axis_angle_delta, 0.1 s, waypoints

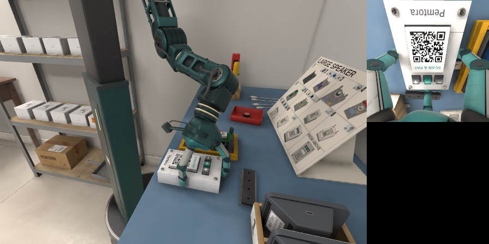R -21 -457 877, 0 0 -100, 99 17 0, 115, tips 0 -67 153, 57 33 153, -55 32 153. Base. Camera -290 -746 1239, 52 71 -48, 81 -59 0

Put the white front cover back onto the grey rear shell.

position: 0.0 0.0 2.1; rotation: -0.33 -0.94 -0.06 0.1; gripper: 10.0; thumb: 0.0 1.6 0.1; index: -2.3 -1.3 0.0; middle: 2.1 -1.2 -0.1
base: 0.0 0.0 0.0
